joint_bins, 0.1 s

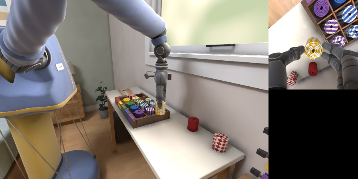R joints 120 45 -121 108 -76 16 80, 739 -317 153, 0 -1 -100, 36 93 -1, 45, tips 0 -34 176, 15 33 178, -15 33 178. Torso joints 587. Base. Camera 530 -929 434, 11 94 -31, 99 -12 -3

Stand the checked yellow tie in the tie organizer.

127 122 130 130 130 129 137 50 128 128 128 128 128 128 128 128 128 128 128 128 128
